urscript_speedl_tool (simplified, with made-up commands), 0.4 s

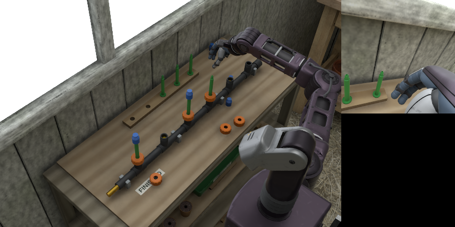R 155 909 1078, -40 92 -4, -10 0 99, 34, tips 13 16 104, 20 62 106, 5 63 105, -9 34 55, -18 33 50. Base. Camera 1960, 0 74 67, 100 -1 0

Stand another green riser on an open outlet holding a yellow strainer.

speedl(in_tool([0.127, 0.096, 0.110, 0.08, -0.60, -0.32]), a=5)
rq_move(148)
set_thumb([0.000, 0.000, 0.000])
set_index([0.000, 0.000, 0.000])
set_middle([0.000, 0.000, 0.000])
set_ring([0.000, 0.000, 0.000])
set_little([0.000, 0.000, 0.000])
set_base([0.000, 0.000, 0.000])
